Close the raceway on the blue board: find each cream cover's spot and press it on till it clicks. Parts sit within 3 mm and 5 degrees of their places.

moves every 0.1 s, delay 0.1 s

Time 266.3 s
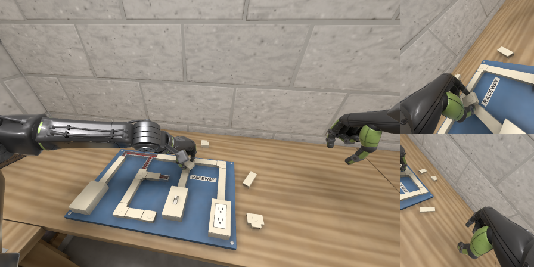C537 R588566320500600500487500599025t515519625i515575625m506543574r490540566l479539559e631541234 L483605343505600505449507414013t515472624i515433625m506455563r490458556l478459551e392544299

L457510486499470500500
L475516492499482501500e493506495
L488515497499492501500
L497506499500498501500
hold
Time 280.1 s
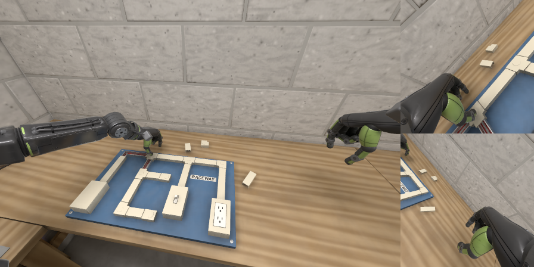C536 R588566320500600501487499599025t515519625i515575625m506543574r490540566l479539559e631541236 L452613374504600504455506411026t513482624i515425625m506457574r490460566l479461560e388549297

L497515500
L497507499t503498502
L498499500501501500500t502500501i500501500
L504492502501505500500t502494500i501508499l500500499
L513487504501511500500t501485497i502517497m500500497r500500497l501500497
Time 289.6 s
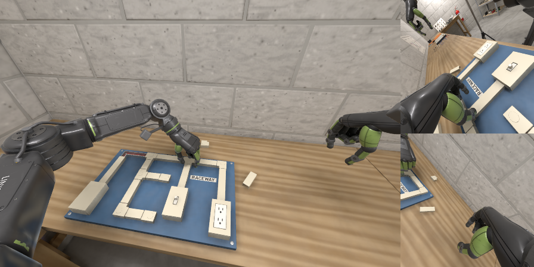C537 R588566320501600500487500599025t515519625i515575625m506543574r490540566l479539559e631541234 L493608347503600497408504540023t515480624i515427625m507457574r490460564l479461559e414557314

L564499489500509499500r500500502e556503514
L564500490500509499500e561503510
L564500490500510499500e566501505
L562501490500510499500
L556504490501508500500
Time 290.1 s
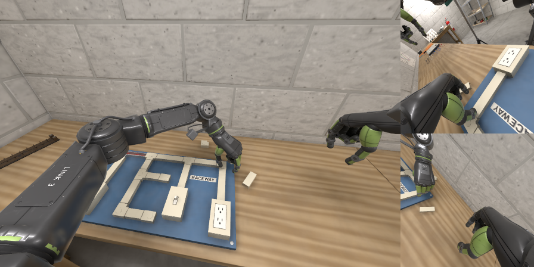C537 R588566320501600500487500599025t515519625i515575625m506543574r490540566l479539559e630541234 L529608342503600495417505556023t515480624i515427625m507457574r490460566l479461559e446557320

L540509492501506499500
L521513496
L506509499500501499500
L500502499
hold
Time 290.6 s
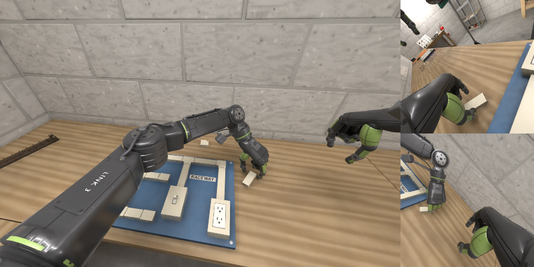C537 R587566320500600500487500599025t515519625i515575625m506543574r490540566l479539559e630540234 L547613339504600495423506564023t515480624i515427625m507457574r490460566l479461559e467561317

hold
L499504499
L499509500
L498512500
L498512499t500496500i500504500
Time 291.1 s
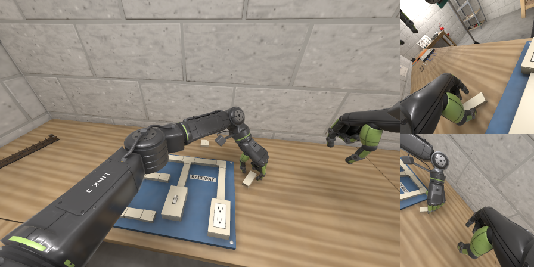C537 R588566320500600500487500599025t515519625i515575625m506543574r490540566l479539559e630540234 L547615339504600495423506564023t515480624i515427625m507457574r490460566l479461559e467562317

L499509499
L499505499t500496500i500504500
Lt500497500i500504500
Lt500497500i500504500
Lt500497500i500504500
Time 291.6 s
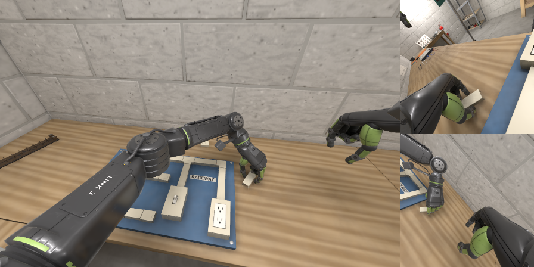C537 R588566320500600500487500599025t515519625i515575625m506543574r490540566l479539559e630540234 L547619339504600495423506564016t515475624i515432625m507457574r490460566l479461559e468565317

Lt500497500i500504500
Lt500496500i500504500
Lt500498499i500503499
Lt500494498i501507498m500500498r500500498l500500499
Lt501489497i502511496m500500497r500500497l501500497
L499497499m500500497
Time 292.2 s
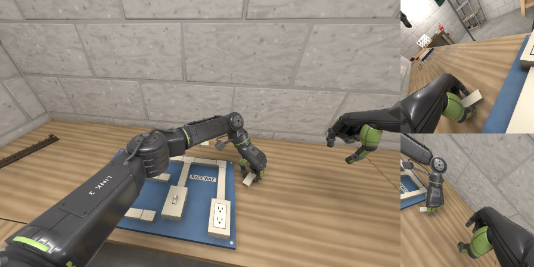C537 R588566320500600500487500599025t515519625i515575625m506543574r490540566l479539559e630540234 L547619339504600495423506564012t515473624i515436625m507457573r490460566l479461559e468565317

L499488499t501488497m500500497r500500497e501491500
L496477499500499500500i501509498m500500497r500500497l500500498
L483467503501492500500m500500497l500500498
L468464507500484499500m500500497r500500497l500500498
L451473512500476499500t501490498i502511497m500500497l500499498e429482508
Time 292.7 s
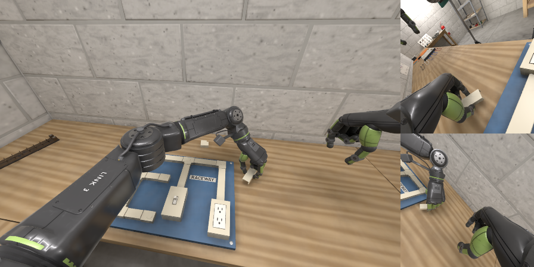C537 R588566320500600500487500599025t515519625i515575625m506543574r490540566l479539559e630541234 L544612339504600496420505560011t515472624i515436625m507457568r491460561l479461555e462560318

L441488514500470499500m500500497r500499497l500499498e423486501
L438496514499468500500e425486492
L438499513499468500500i501511497m500499498l500499498
L439498514499468500500m500499498r499499498
L437498515499467499500e441486475
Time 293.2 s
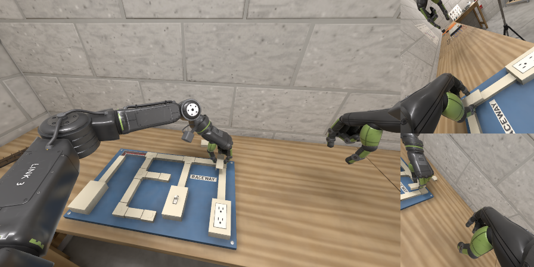C537 R588565320500600500487500599025t515519625i515575625m506543574r490540566l479539559e631540234 L512604348506600499400506505011t515472624i516436625m507456564r491459557l479459552e417550315

L437499515500467499500
L438499514500468500500t501489497m500499499r500498499l500499499
L438500514499468500500
L438499515499468500500e465492470
L439499515500468500500
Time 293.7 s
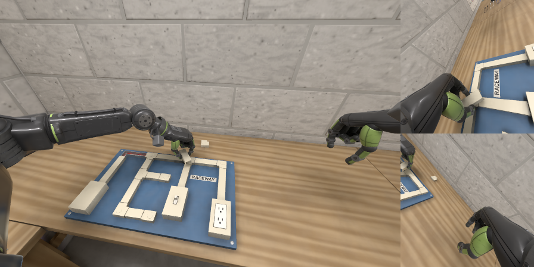C537 R588566320500600500487500599025t515519625i515575625m506543574r490540566l479539559e631541234 L482604357507600502412507452012t515472624i515436625m507455562r490457556l478458551e396546302

L440499515500468500500
L439500515499467500500
L439499515500467500500
L442502514500469500500e486501481
L447505513500472500500
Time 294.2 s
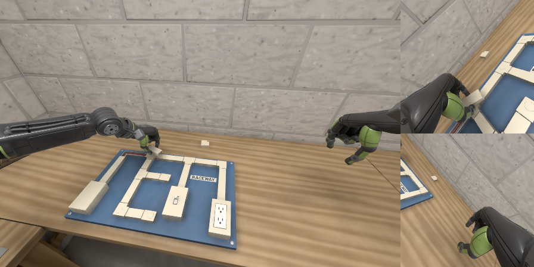C537 R588566320500600500487500599025t515519625i515575625m506543574r490540566l479539559e631541234 L447605366505600505460507409012t515472624i515436625m507455562r490457556l478458551e381546286

L465511509500481501500
L482516504500490501500
L495511501
L499503499
hold
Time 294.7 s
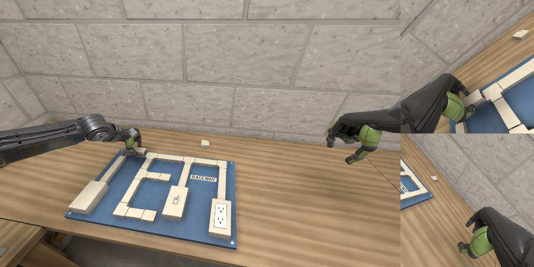C537 R588566320501600500487500599025t515519625i515575625m506543574r490540566l479539559e631541234 L433610370503600506483506402012t515472624i515436625m507455562r490457556l478458551e380548285

hold
hold
hold
L501499500
L502499500
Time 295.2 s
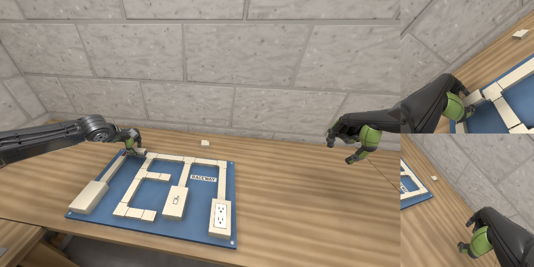C537 R588566320501600500487500599025t515519625i515575625m506543574r490540566l479539559e631541234 L433610370503600506483506402012t515472624i515436625m507455562r490457556l478458551e380548285

hold
hold
hold
L499499498499499501500
L498500498
L498501499499499501500
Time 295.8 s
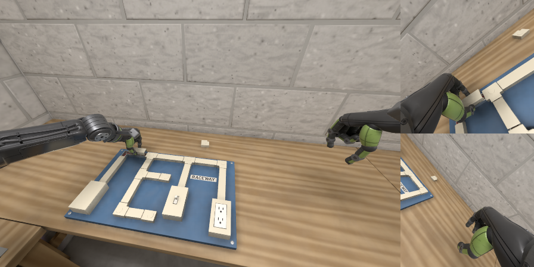C537 R588566320501600500487500599025t515519625i515575625m506543574r490540566l479539559e631541234 L434611370502600505484505402012t515472624i515436625m507455562r490457556l478458551e380548285

L499503499
L500504499
L500504499
L500504499
L500504499
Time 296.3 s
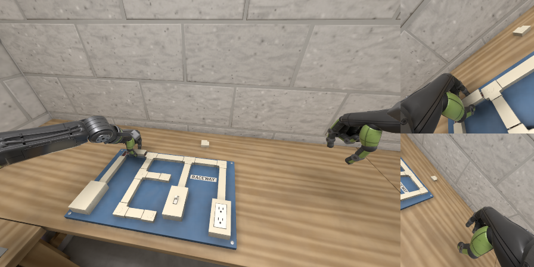C537 R588566320501600500487500599025t515519625i515575625m506543574r490540566l479539559e631541234 L433613370501600504484505401012t515472624i515436625m507455562r490457556l478458551e380548286

hold
hold
hold
L499502500501501498500t502480494i503519493m500501501r500500501l501501501
L499506500501501496500t504469487i506530486m500501502
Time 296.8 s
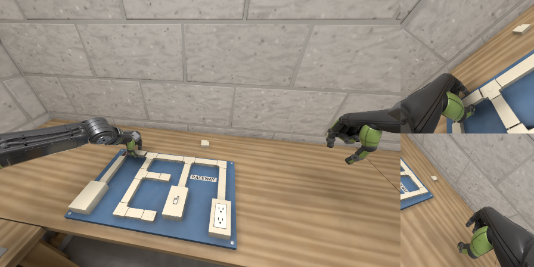C537 R588566320501600500487500599025t515519625i515575625m506543574r490540566l479539559e631541234 L433614370502600505484505401012t515472624i515436625m507455562r490457556l478458551e380549286

L499510499500501497500t504465485i506534484m500500501
L500513499t504464484
L499515499i507534484
L499517499m500500499r500500499l500499499
L499517500i507534483
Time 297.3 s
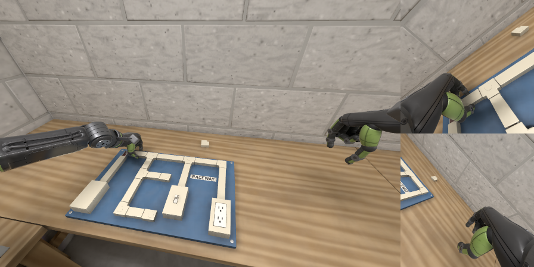C536 R588566320500600501487499599025t515519625i515575625m506543574r490540566l479539559e631541236 L433617371506600506483507402010t515470623i515436625m507455563r490457557l479459552e380550287

hold
hold
L499509500
L499501500t503473490i505527489
L499500500t501491498i502510498
L499500500t500501500i500499500
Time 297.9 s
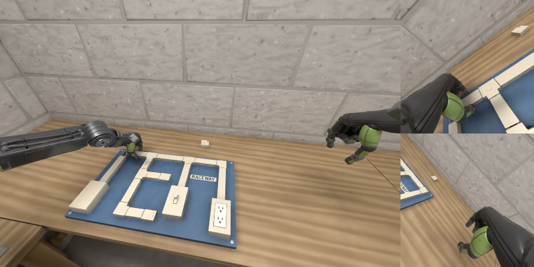C537 R588566320501600500487500599025t515519625i515575625m506543574r490540566l479539559e631541235 L433616370505600505483506402011t516472624i515437625m507455562r490457556l478458551e380550285

L499499499t500502500i500497500
L500497499t500499499i500500499
L502489500t500500499i500499500
L507480501500500501500t500508500i500491500m500501502r500501502l500501501e503490503
L524478505501502503500t499510500i499489500m500501506r500502504l500502504e512486515
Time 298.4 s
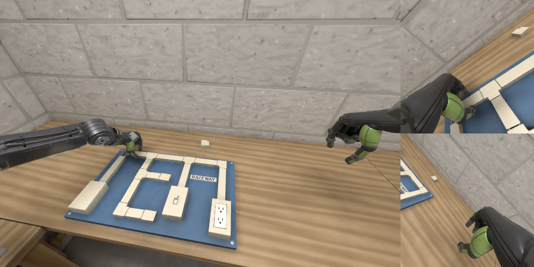C537 R588566320501600500487500599025t515519625i515575625m506543574r490540566l479539559e631541234 L434612371505600505483505402016t516475623i515432625m507455563r490457556l478458551e380548286

L542483510501503505500t499508501i499492501m499500507l501503504
L554491514501504507500t500503501m499500506r500501506l501502505
L559497515502504508500m500500506l500500503
L560499515502504507500t500499500r500500504l500500503e548489539
L560499514502504507500i501500500m500500502
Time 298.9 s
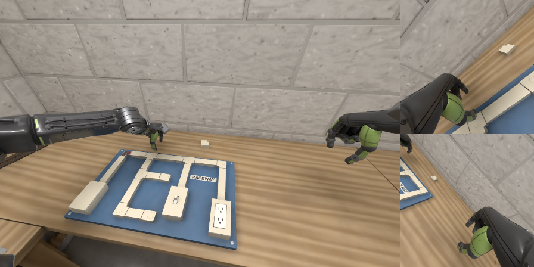C537 R588566320501600500487500599025t515519625i515575625m506543574r490540566l479539559e631541234 L458609377495600507476505403028t515483625i514424626m506456572r490459563l478461557e393544300

L559498514503504507500m500500501r500500502l500500502
L561500514503504507500
L560500515502504507500m500500501e562501524
L559500515503504507500r500500501l501500501e563501518
L556502514503504506500e562506513
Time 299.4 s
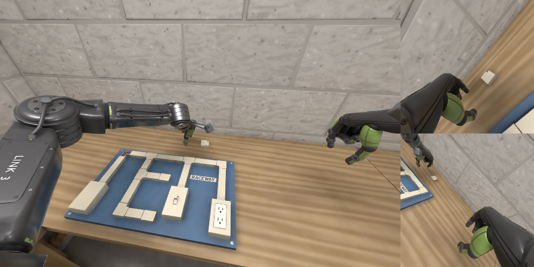C537 R588566320501600500487500599025t515519625i515575625m506543574r490540566l479539559e631541234 L493609386481597512468505406027t515482624i515424626m506456574r490459565l478461559e430542318

L550505512503504506500e557509507
L534509508502503504500
L517512504
L504508502501501500500
hold
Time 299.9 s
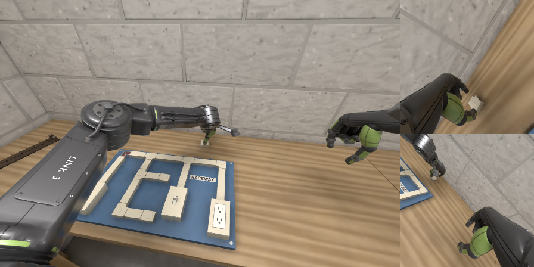C537 R588566320500600500487500599025t515519625i515575625m506543574r490540566l479539559e630541234 L509614390475596515463505407027t515482624i515424626m506456574r490459566l479461560e448547320

hold
L499499499
hold
hold
L498499499
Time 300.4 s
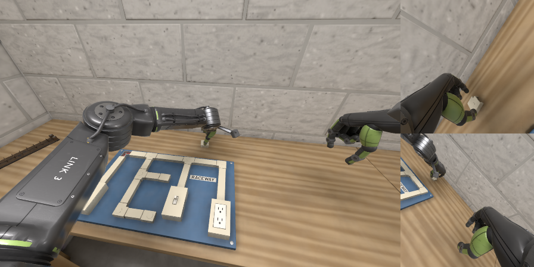C537 R588566320500600500487500599025t515519625i515575625m506543574r490540566l479539559e630541234 L510614390475596516463506407027t515482624i515424626m506456574r490459566l479461560e449547320

hold
L498499499
hold
hold
L499504498
L498509498500500501500
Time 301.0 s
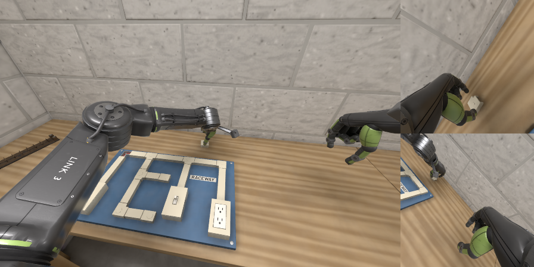C537 R588566320500600500487500599025t515519625i515575625m506543574r490540566l479539559e630541234 L509614390476596516463506407027t515482624i515424626m506456574r490459566l479461560e448547320

L498512499
L499511499t500495500i500506499
L499508499
L499505499i500506500
Lt500496500i500504500
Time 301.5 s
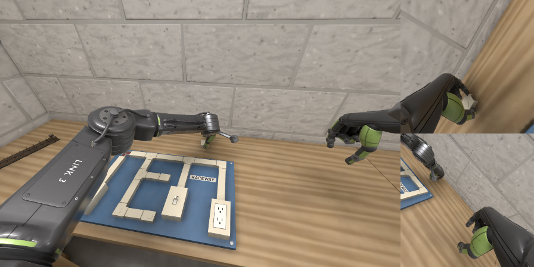C537 R588566320500600500487500599025t515519625i515575625m506543574r490540566l479539559e630541234 L509620390475595515463505407020t515478624i515429625m506456574r490459566l479461560e449550320

Li500504500
Lt500496500i500505500
Lt500499500
Lt500497499i500503499
Lt501492498i501507498m500500498r500500498l500500498
Lt501487497i501510497m500500497r500500497
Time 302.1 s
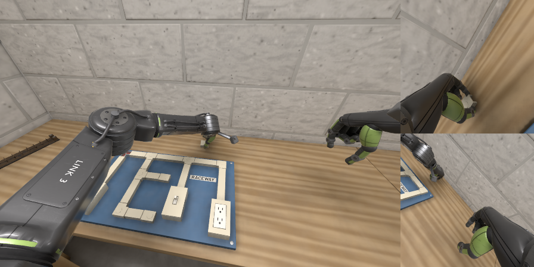C537 R588566320500600500487500599025t515519625i515575625m506543574r490540566l479539559e630541234 L509620390475595515463505407016t515476624i515433625m506456574r490459566l479461560e449550320

Lm500500497l501500497
L499497499i501511497m500500497r499500497
L499487499m500500497r499500497l501500498
L496476498500501500500i502512497m500500497l500500498
L482466495500508500500m500500497r500500497l500500498e472477497
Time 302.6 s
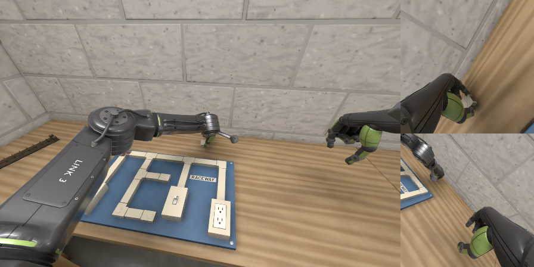C537 R588566320500600500487500599025t515519625i515575625m506543574r490540566l479539559e630541234 L509618390475595515463505407015t515474624i515434625m507456570r490459562l479461556e449549320

L466463491500516499500e448473493
L448473487500524499500t501488497i501511497m500500497r500499497l500499498
L439488483499530500500
L440496484499530500500m500500497r500499498l500499498
L447499486500527500500
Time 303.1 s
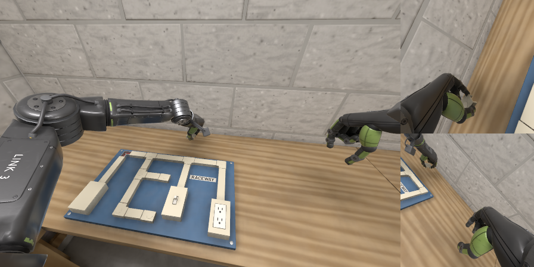C537 R588566320500600500487500599025t515519625i515575625m506543574r490540566l479539559e630541234 L490605385481595523434505425014t515474624i515434625m507456565r490459558l479460553e420540315

L450500487500525500500
L451500487499525500500m500499499r500499499l500499499
L451500487499525500500e464526476
L447500487499526500500e470534478
Re500500501 L442500486499528501500e477532480
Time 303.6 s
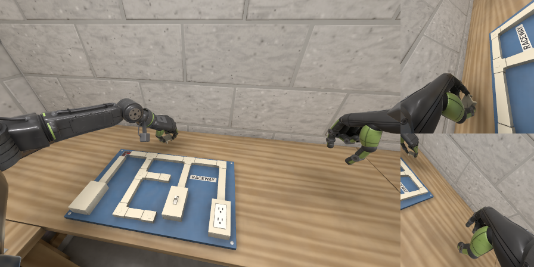C537 R588566320500600500487500599025t515519625i515575625m506543574r490540566l479539559e631541234 L464604379494596529407505463015t515474624i515434625m507455563r490458557l478459551e394549302

L438500485499531501500e484522483
L436500484500533500500e491510490
L437501484499533500500
L439503485499531500500
L453509488499525500500
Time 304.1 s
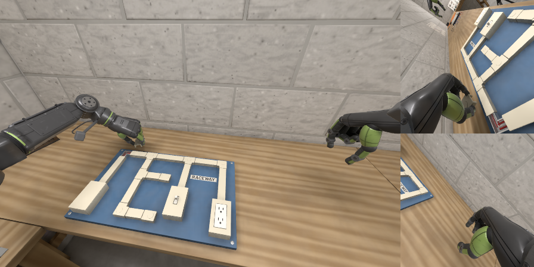C537 R588566320501600500487500599025t515519625i515575625m506543574r490540566l479539559e631541234 L429605371512596527403505524015t515474624i515434625m507455563r490458557l478458551e387559295

L471516492499515501500
L488515496499507502500
L497508498
hold
hold
